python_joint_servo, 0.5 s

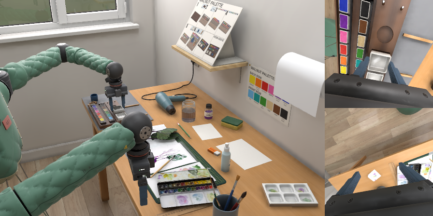R joints 98 85 -82 110 96 -105 25, 608 -608 190, 0 0 -100, 0 100 0, 110. L joints 92 60 -90 123 91 -90 -18, 643 262 61, 0 0 -100, 99 15 0, 53. Torso joints 457. Base. Camera 483 -1450 857, 21 88 -43, 97 -24 -2
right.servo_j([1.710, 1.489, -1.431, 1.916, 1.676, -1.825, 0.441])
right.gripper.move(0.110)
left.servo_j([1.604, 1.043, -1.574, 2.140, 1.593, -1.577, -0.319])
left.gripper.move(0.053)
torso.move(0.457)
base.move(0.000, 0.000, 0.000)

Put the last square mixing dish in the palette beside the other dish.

left.servo_j([1.591, 1.045, -1.579, 2.141, 1.578, -1.566, -0.320])
left.gripper.move(0.043)
